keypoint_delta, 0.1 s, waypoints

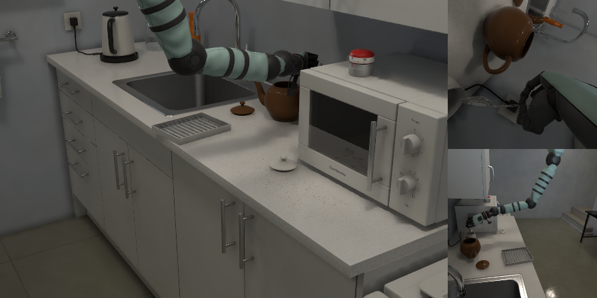R 307 508 1833, 92 27 28, -31 8 95, 0, tips 15 41 108, 21 51 109, 5 45 63, -12 43 56, -28 40 51. Base. Camera 686, -1 38 92, 100 2 0

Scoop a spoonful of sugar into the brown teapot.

R499500500499500500499500500t504510495i499490493m500500500r500500500l500500500 B511510500
